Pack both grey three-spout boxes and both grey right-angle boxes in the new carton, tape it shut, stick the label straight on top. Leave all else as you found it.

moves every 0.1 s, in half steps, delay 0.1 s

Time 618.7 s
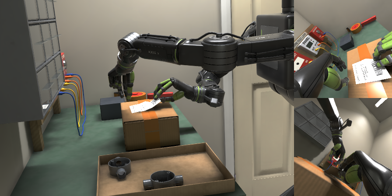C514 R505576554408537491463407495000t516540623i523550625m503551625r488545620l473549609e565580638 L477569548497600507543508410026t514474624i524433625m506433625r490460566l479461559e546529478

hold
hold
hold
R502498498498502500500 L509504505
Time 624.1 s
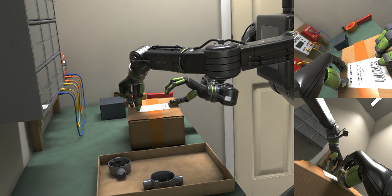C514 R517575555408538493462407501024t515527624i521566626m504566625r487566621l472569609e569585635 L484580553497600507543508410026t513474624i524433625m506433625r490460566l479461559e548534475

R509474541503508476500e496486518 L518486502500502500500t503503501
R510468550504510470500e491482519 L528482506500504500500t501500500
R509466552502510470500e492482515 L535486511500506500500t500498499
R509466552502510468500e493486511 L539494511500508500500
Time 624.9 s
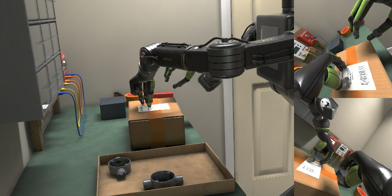C514 R520565576431572505428431507024t515527624i521566626m504566625r487566621l472569609e568581641 L495579555497600506538507408026t516474624i524433625m506433625r490460566l479461559e549532470

R470478579496512471500 L528508502
R466480578495512473500e499466542 L536506503500502500500
R463480580495512475500e498456548 L542504503
R463478580493512475500e499460542 L544504502t504503501
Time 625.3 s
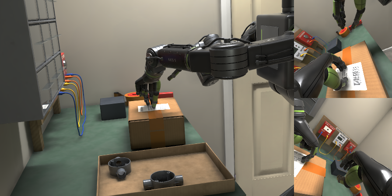C514 R514561592448585508416448515024t515527624i521566626m504566625r487566621l472569609e567575648 L500580556497600507538507408024t512472624i524433625m506433625r490460566l479461559e551532467

R464480578493512473500e500468530 L542504501t505503501e508492485
R464482576495512475500e499470524 L536504499t505503501
R469484565497510479500 L521504491t505504501
R477488550496508483500 L505504480t504504501
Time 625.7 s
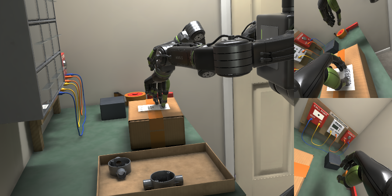C514 R506557610467594508409466525024t515527624i521566626m504566625r487566621l472569609e567567656 L508580556496600507538507408024t514472624i524433625m506433625r490460566l479461559e552530463

R488490527 L482504482
L463504489
R500498498502500500500 L452504494t498504501
L450506496t496503501
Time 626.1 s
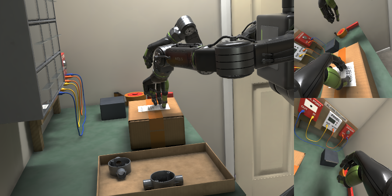C514 R503556617475597507408474529024t515527624i521566626m504566625r487566621l472569609e567564658 L505580554497600507538507408026t520474624i524433625m506433625r490460566l479461559e553531463

L450506496t495502501
R502498498 L452504494t494501500
L461494489t493501500e491500519
L470480484t493500500e497490508
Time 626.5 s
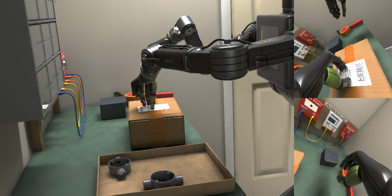C514 R503556617475597508408474529024t515527624i521566626m504566625r487566621l472569609e567564658 L494580553498600507538507408028t519476625i524433625m506433625r490460566l479461559e550533469

L483460472502496502500t498499499e503484490
L500452456504492502500t501498499e515480466
L509454433505486505500
L515470415505480505500
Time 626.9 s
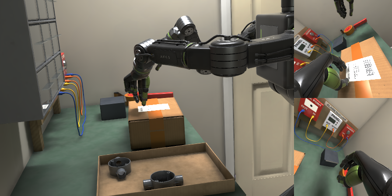C514 R503556617475597508408474529024t515527624i521566626m504566625r487566621l472569609e567564658 L490573547496600508540508409027t513475624i524433625m506433625r490460566l479461559e551530466

L516472407507478505500t501499500
L516474407509478505500
L516476407509476505500e559496431
L516476409507476505500e563492437
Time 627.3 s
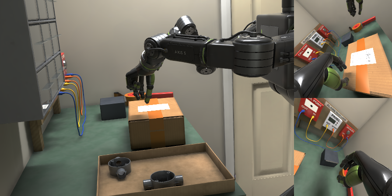C514 R503556617475597508408474529024t515527624i521566626m504566625r487566621l472569609e567564658 L493567528491599512554515417026t515474624i524433625m506433625r490460566l479461559e562529449

L516474409507478505500e564494444
L515476413505478505500
L512476423505480505500
L511482443506486503500
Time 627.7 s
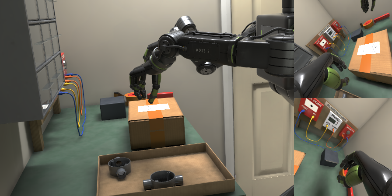C514 R503556617475597508408474529024t515527624i521566626m504566625r487566621l472569609e567564658 L495562508484598515567522429026t515474624i524433625m506433625r490460566l479461559e577527436

L508492471
L503496492500498500500
hold
hold
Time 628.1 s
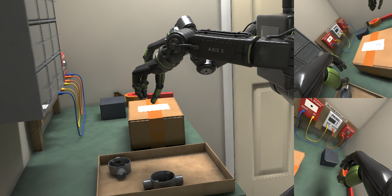C514 R503556617475597508408474529024t515527624i521566626m504566625r487566621l472569609e567564658 L497560500482597517571525434026t515474624i524433625m506433625r490460566l479461559e582528432

L502498500
L502498500
hold
hold
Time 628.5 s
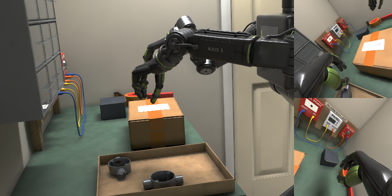C514 R503556617475597508408474529024t515527624i521566626m504566625r487566621l472569609e567564658 L497560500482597517571525434026t515474624i524433625m506433625r490460566l479461559e582528432

hold
hold
hold
hold
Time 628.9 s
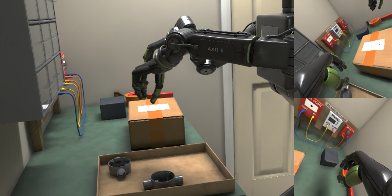C514 R503556617475597508408474529024t515527624i521566626m504566625r487566621l472569609e567564658 L496560500482597517571525434026t515474624i524433625m506433625r490460566l479461559e582528432

done
